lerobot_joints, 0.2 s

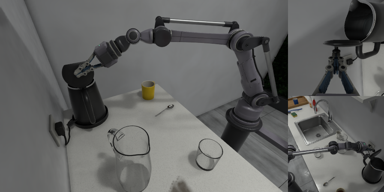R joints 25 34 86 21 30 68, 712 -289 1208, 86 -20 -47, -45 15 -88, 0. Camera 725 261 1451, -37 -72 -58, -89 46 -1
{"j1.pos": 25.3, "j2.pos": 34.2, "j3.pos": 85.7, "j4.pos": 21.1, "j5.pos": 30.3, "j6.pos": 68.3, "grip.pos": 0}

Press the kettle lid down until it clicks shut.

{"j1.pos": 24.7, "j2.pos": 39.8, "j3.pos": 77.7, "j4.pos": 7.1, "j5.pos": 34.0, "j6.pos": 82.7, "grip.pos": 0}
